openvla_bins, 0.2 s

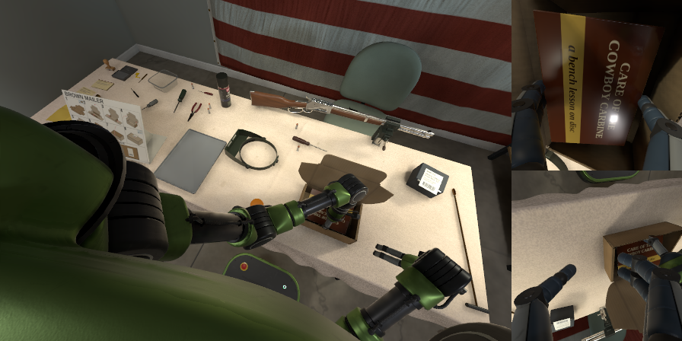R 441 286 658, -11 14 98, -88 -47 -3, 60, tips 0 -39 145, 12 38 147, -12 38 146. L 313 178 853, 12 25 96, -38 91 -19, 126, tips 0 69 145, 12 -78 145, -12 -79 144. Base. Head 24 60. Camera 1627, 0 -50 -87

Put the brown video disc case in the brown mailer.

128 128 128 128 128 128 121 128 128 128 128 128 128 128 128 128 128 127 124 133 130 127 232 128 128 128 128 128 128 128 128 128 128 128 128 128 128
